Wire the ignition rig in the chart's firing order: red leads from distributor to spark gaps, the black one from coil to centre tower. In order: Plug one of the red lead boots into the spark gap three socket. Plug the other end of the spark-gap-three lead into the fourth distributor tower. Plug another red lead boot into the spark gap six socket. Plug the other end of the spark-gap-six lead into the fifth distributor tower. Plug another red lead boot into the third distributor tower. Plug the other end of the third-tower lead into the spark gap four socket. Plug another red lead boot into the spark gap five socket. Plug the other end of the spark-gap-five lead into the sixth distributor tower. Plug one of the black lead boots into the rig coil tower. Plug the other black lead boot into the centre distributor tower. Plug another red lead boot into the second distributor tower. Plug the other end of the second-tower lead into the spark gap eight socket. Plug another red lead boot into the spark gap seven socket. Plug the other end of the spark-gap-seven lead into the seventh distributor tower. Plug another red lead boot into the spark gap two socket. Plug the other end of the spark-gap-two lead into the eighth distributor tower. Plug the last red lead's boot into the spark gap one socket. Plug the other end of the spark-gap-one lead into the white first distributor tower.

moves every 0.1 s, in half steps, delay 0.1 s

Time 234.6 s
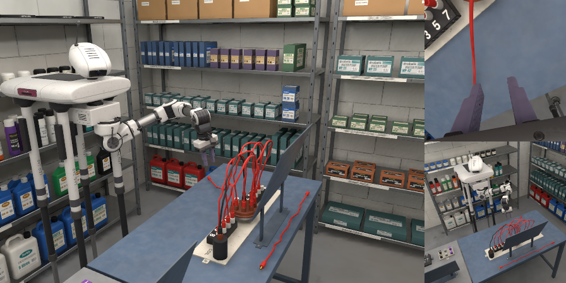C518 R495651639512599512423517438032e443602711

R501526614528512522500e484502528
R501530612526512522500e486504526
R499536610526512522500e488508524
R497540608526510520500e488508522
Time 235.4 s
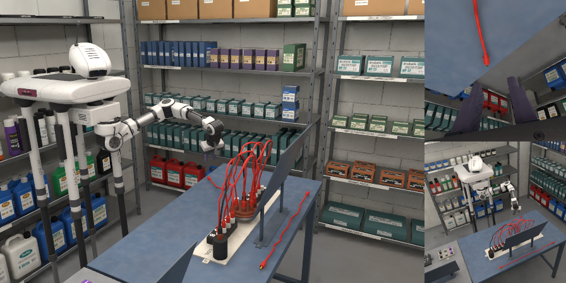C518 R494666687486587548410509458032e437602721

R497554596524510518500e500520510
R499562586522510516500
R504576552516508512500
R506588516510504508500e526536480
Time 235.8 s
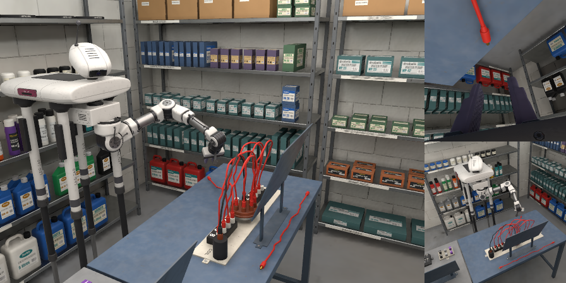C518 R493679709478573565406501467032e438608723

R506580492e528524470
R506560486e522522476
R504534490e512516488
hold
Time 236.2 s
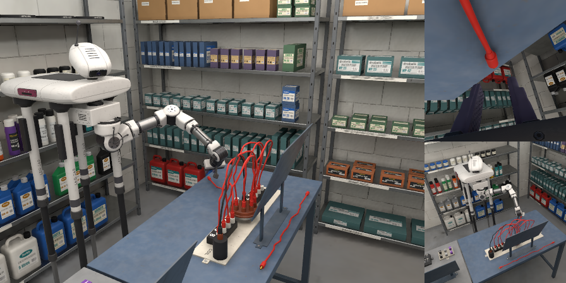C518 R494694708477570567405500468032e442613719

hold
hold
R496514508500502500495
R494528516500504500500
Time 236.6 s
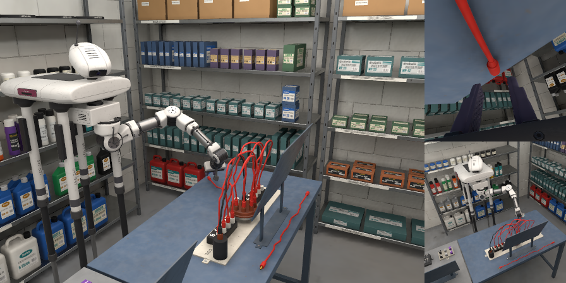C518 R494696708478571567405500469032e442614718

R494532518500504500500
R496530514500504500500
R498528508
R498522502
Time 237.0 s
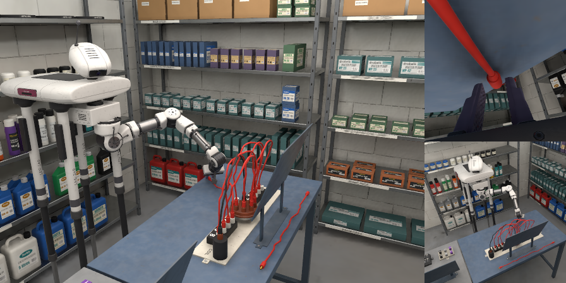C518 R493702711479571568404500471027e442616720

R500512500
hold
hold
R500504500500500500473
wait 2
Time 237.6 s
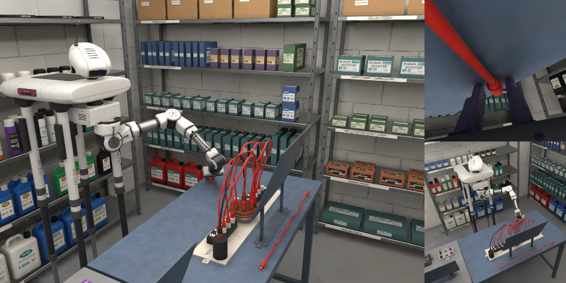C518 R493704711480570568404501471027e442618720

hold
hold
hold
hold
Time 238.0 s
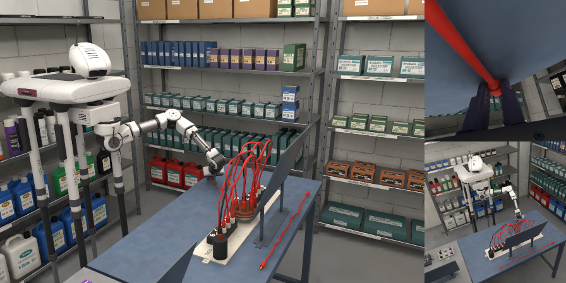C518 R493704711480570568404501471015e442618720

hold
R498480500
R498454498496500500500e488464506
R502424492490498496500e478444512
R502406484484494494500e470440518
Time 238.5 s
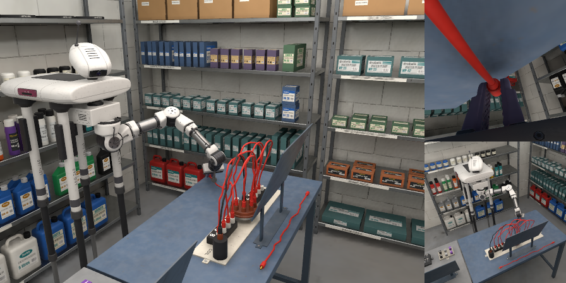C518 R493698711480572567404500471015e441615721

R502396476476490490500e464444524
R504396470470488488500e458446526
R506396468468488488500e460450522
R506394468468488488500e462458520
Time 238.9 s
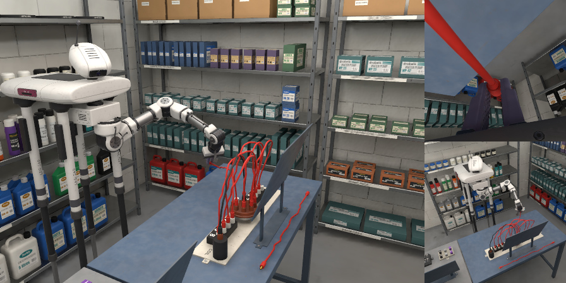C518 R494672705483586548407503463015e431600726

R506394466468488488500e462462518
R506398464468488486500e470482520
R506406456466486486500e478502522
R508420450466486484500
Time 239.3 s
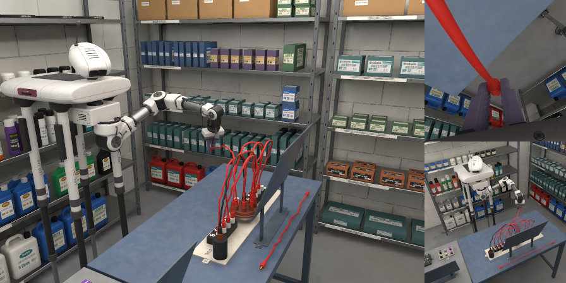C518 R495653698489595528410503456015e425595729

R508434444468486484500
R508446436468486482500
R508460430468486482500
R507470424470486480500
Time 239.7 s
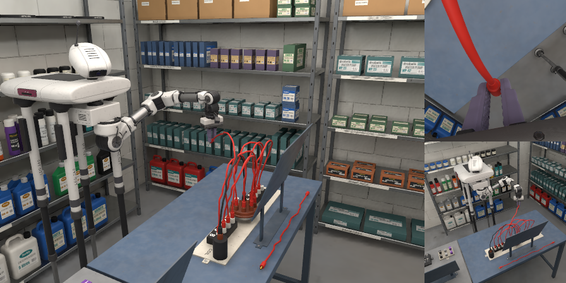C518 R497638683502600501417502445015e422596733

R509482418470486480500e502530514
R509492414470486478500e508540514
R509502410470486478500
R509508408472484478500
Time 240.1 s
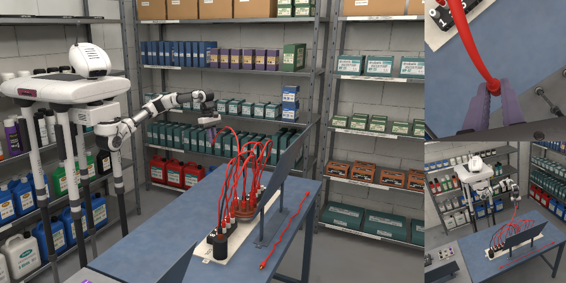C518 R499635668517597484423503437015e423600735

R511516404472482478500e510524502
R511526402474482476500e512520498
R511538400476482476500e518520492
R513548400478480478500e526520484
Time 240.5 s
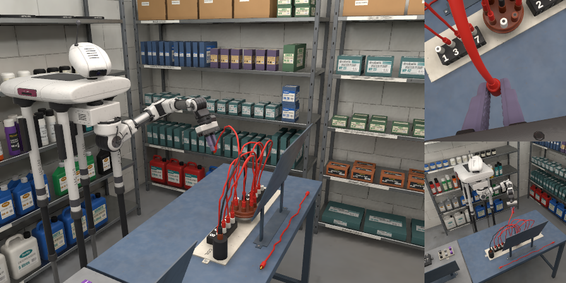C518 R502641644539587468434502425015e426607735

R513558406482480480500e532518476
R513566410484482482500e538516466
R513570412486482482500e546524456
R517570416488482484500
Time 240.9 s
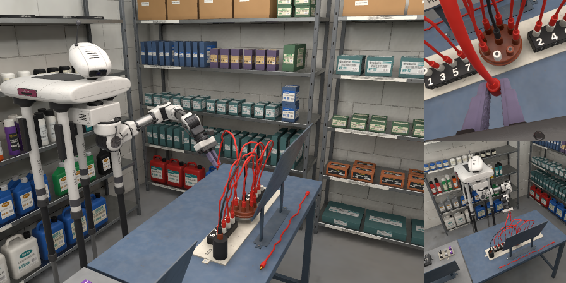C518 R505654624555576465445501416015e435611727

R533570422492484486500
R548566428494488490500
R560556442496494494500e544538440
R562546458e534530446
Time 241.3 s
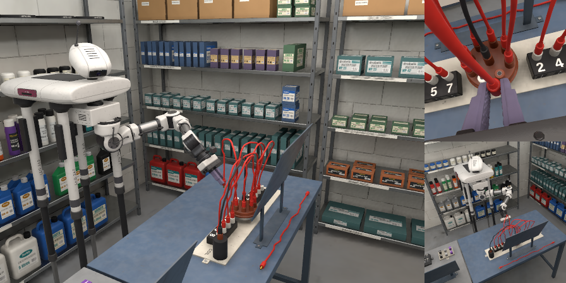C518 R512666610562570466452500412015e444619717

R550538474e522526464
R532536486e514522476
R516522496
hold
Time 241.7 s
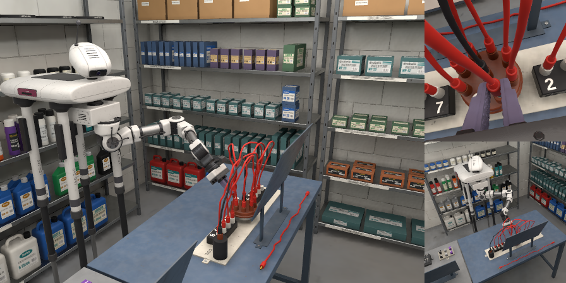C518 R521674605563570466453500412015e449624709

hold
hold
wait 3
R498510500496498496500
R496518500494498492500
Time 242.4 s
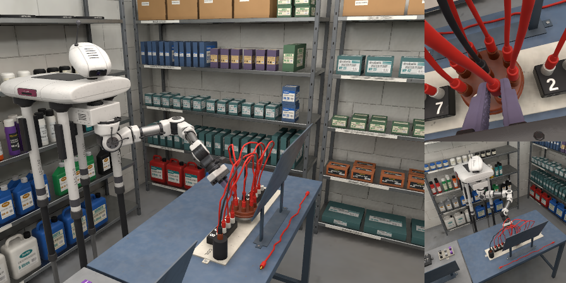C518 R522674605563570466453500412015e450625709

R498520498496500494500
R498516498
R496510500
R496506502
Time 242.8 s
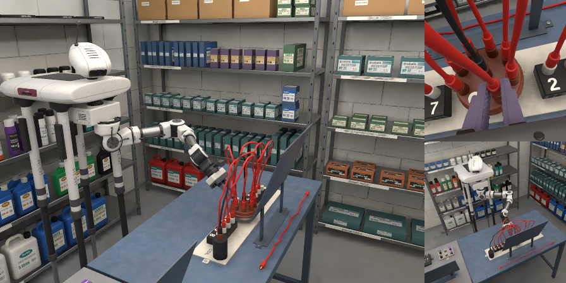C518 R521678605566566465453499412015e449629710

R500506500
R504506498
R502508500
R500508500
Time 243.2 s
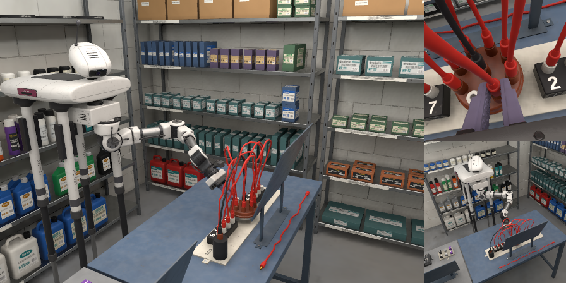C518 R521679605566566464453499412015e449630710

hold
hold
hold
R500508500
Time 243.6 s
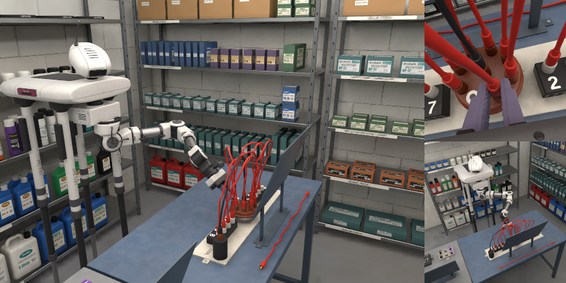C518 R521679605566566464453499412015e449630710

R500518502498500500500
R500526500498500498500e498516504
R500526500502500502500e502506496
R502528500506500510500e506494488
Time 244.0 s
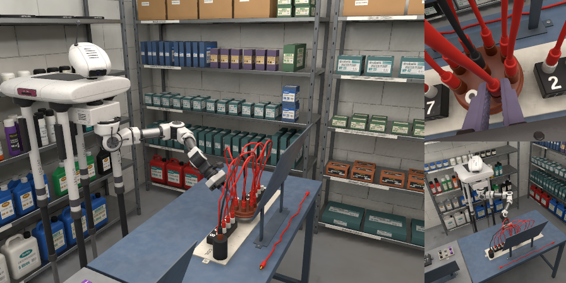C518 R521680605568563463453499412015e449632711

R504528500508500514500e508488484
R504526500508500514500
R504520500508498514500
R504518500508498512500
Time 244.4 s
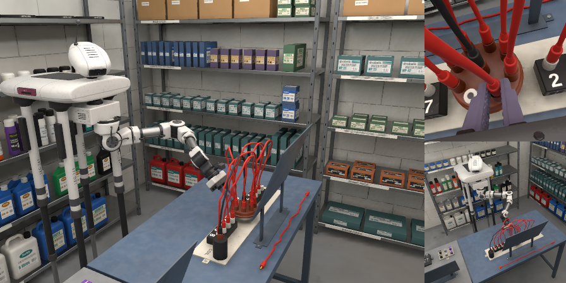C518 R521681605563569465453499412015e450629708

R502512500504500506500
R502506500500500502500
R500502500500500498500
R500498500498500496500
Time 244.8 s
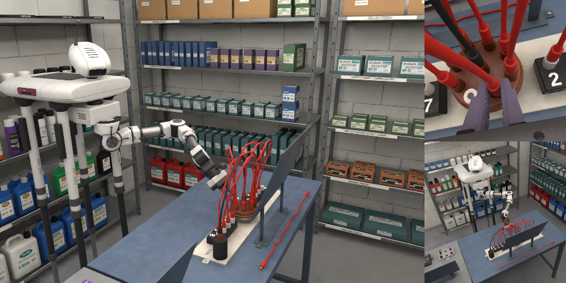C518 R521681605562571466453499412015e450629708

R500496500
hold
hold
R500500500
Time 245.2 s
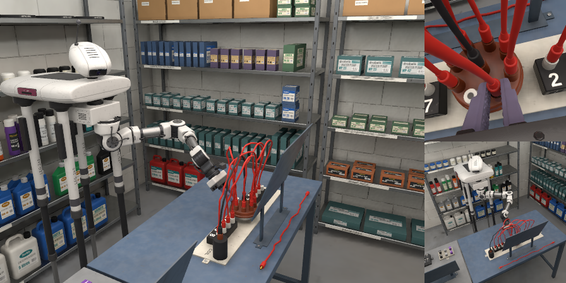C518 R521681605563570465453499412015e450629709

R500502500500500498512
hold
hold
hold
hold
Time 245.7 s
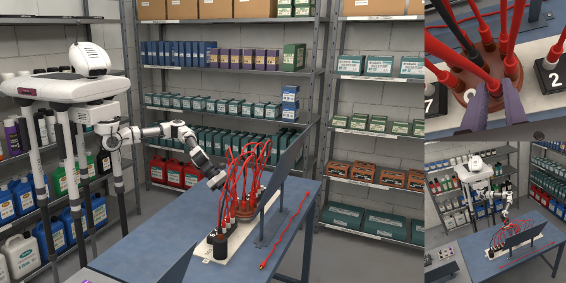C518 R521681605563569465453499412026e450630709

hold
R498498502
R486484508e494478510
R470466518500500500505e486470526
R448458530e478470538
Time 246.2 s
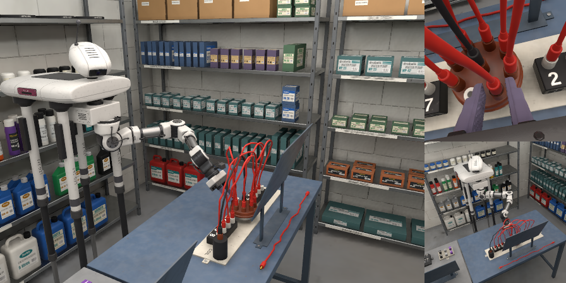C518 R520680606564569465453499412027e449628710

R430458540e468472554
R418466545e462474558
R416470545500500502500e458476560
R426476540e462482550
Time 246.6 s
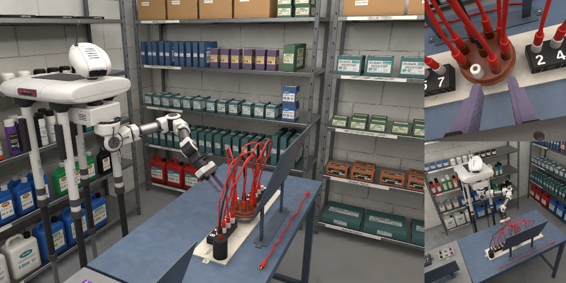C518 R506671613564569465453499412032e443622720

R442484532e470486534
R468492518
hold
hold
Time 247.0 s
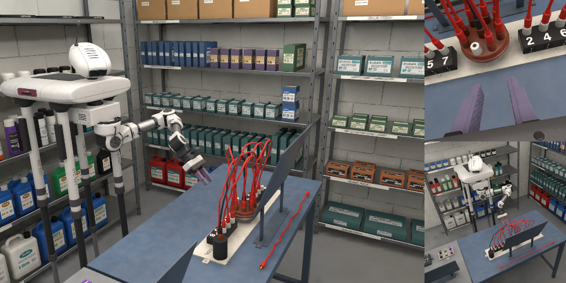C518 R494667620563569465453499412032e436619728

hold
hold
B501502500
B502505500
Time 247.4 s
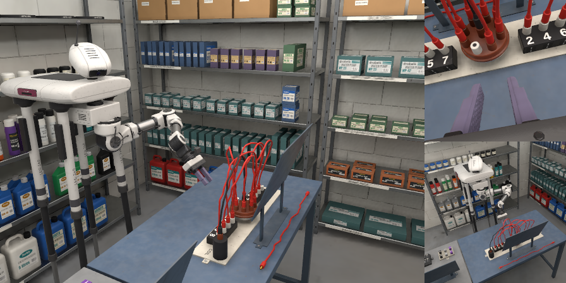C518 R494667620563569465453499412032e436619728

B504508500
B505511500
B506514500
B507517500
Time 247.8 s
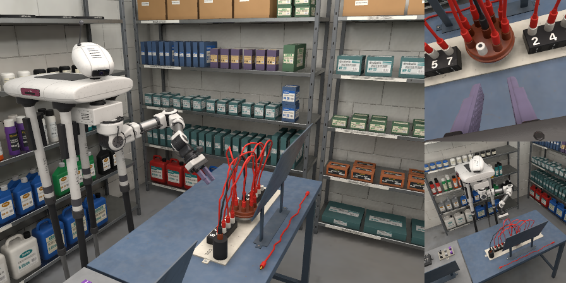C518 R497667622563569465453499412032e439619730

B509520500
B511523500
B512526500
B513529500
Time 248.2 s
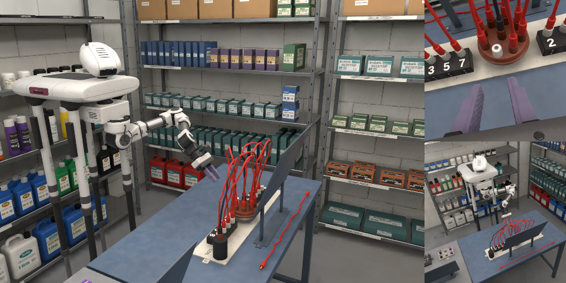C518 R506668629563569465453499412032e448619738

B513531500
B514533500
B516536500
B517538500
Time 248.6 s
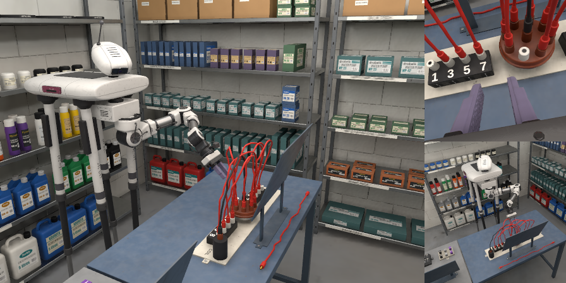C518 R516667638563569465453499412032e457619745

B518539500
B518541500
B519542500
B519543500
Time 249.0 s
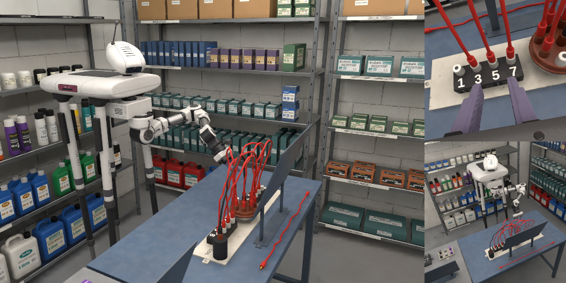C518 R531667649563569465453499412032e472619756

B519544500
B520545500
B520546500
B520546500
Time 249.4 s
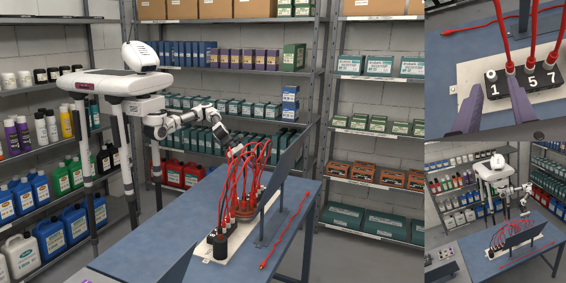C518 R548667663563569465453499412032e488619769

B520546500
B521545500
B520545500
B520545500
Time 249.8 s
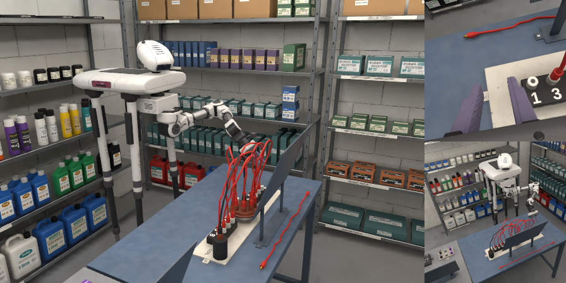C518 R564667676563569465453499412032e505619783

B519544500
B519542501
B518541501
B518539500
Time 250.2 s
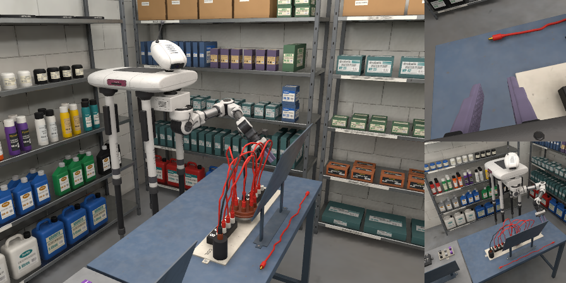C518 R582668691563569465453499412032e524619799

B517538499
B516536500
B515534500
B514531500
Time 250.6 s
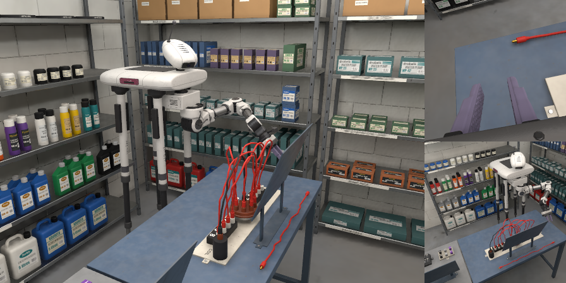C518 R596668701563569465453499412032e538619810

B512529500
B511526500
B510523500
B510520500
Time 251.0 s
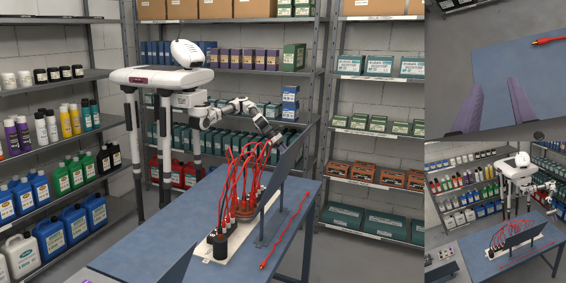C518 R604667708563569465453499412032e545619816

B508518500
B507515500
B505511500
B503508500
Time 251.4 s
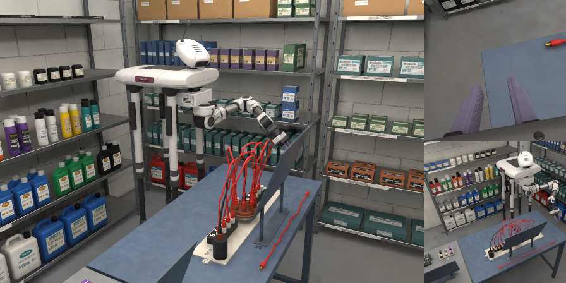C518 R611668713563569465453499412032e552619821

B502505500
hold
hold
hold
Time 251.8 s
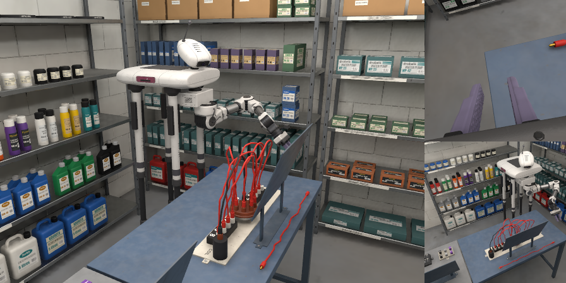C518 R612668714563569465453499412032e554619823

hold
hold
R502504486510512502500
R504508472518524504500
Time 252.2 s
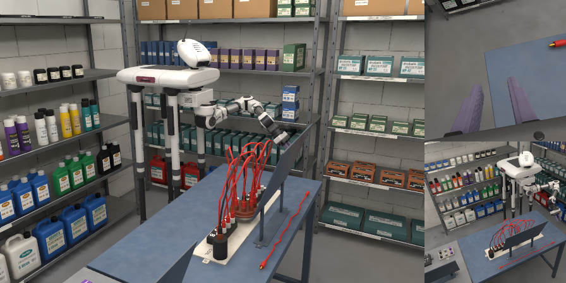C518 R612668713562571465450501413032e555617821

R506512464522528506500
R506512466522528506500
R506510466522528506500e522470456
R506510466522528506500e522472454
